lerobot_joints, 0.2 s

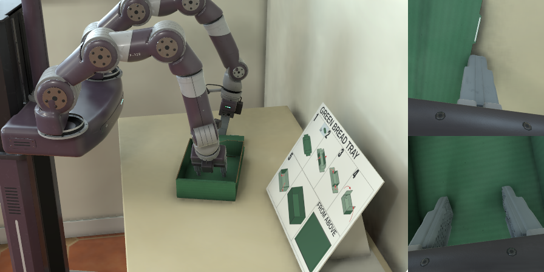R joints -10 49 22 97 83 33 21, 429 -3 20, 1 55 -83, 100 -1 0, 64. L joints 12 50 20 86 4 37 -14, 432 258 19, -20 -9 -98, -4 100 -8, 0. Torso joints 720. Base. Camera 635 -1638 980, -12 88 -46, 99 13 -1
{"right_j1.pos": -9.6, "right_j2.pos": 49.3, "right_j3.pos": 21.9, "right_j4.pos": 96.9, "right_j5.pos": 82.7, "right_j6.pos": 33.4, "right_j7.pos": 21.0, "right_grip.pos": 68, "left_j1.pos": 11.8, "left_j2.pos": 49.5, "left_j3.pos": 20.0, "left_j4.pos": 85.9, "left_j5.pos": 3.9, "left_j6.pos": 37.2, "left_j7.pos": -13.6, "left_grip.pos": 0, "t1.pos": 719.6, "forward.pos": 0.0, "left.pos": 0.0, "turn_left.pos": 0.0}

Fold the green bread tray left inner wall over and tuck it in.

{"right_j1.pos": -9.9, "right_j2.pos": 50.1, "right_j3.pos": 22.3, "right_j4.pos": 96.2, "right_j5.pos": 83.5, "right_j6.pos": 33.1, "right_j7.pos": 19.9, "right_grip.pos": 68, "left_j1.pos": 14.8, "left_j2.pos": 51.6, "left_j3.pos": 18.6, "left_j4.pos": 82.9, "left_j5.pos": 11.3, "left_j6.pos": 43.5, "left_j7.pos": -26.2, "left_grip.pos": 0, "t1.pos": 719.1, "forward.pos": 0.0, "left.pos": 0.1, "turn_left.pos": 0.0}
